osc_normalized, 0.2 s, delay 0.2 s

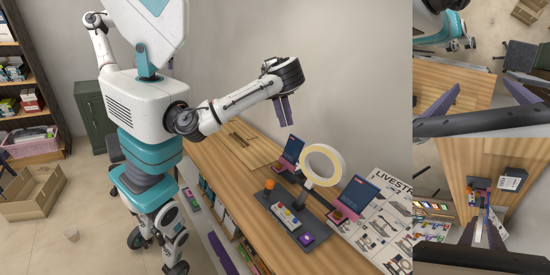R 444 -418 352, -24 -59 -77, 93 -37 -1, 31. L 340 282 472, 0 0 -100, 0 100 0, 128. Base. Camera -313 -591 720, 65 52 -56, 66 -75 6

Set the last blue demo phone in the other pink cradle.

[-0.096, 0.035, 0.034, 0.000, 0.000, 0.000, -0.09, 0.000, 0.000, 0.000, 0.000, 0.000, 0.000, -1.00, 0.000, 0.000, 0.000]
